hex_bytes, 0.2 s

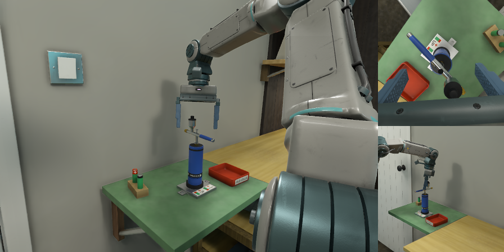R 29 139 665, -1 98 -20, -100 0 3, 105. Base. Camera 1174, 1 21 98, 100 -3 0

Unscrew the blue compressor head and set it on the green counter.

80D7F57FB7067FDD520C2800800800
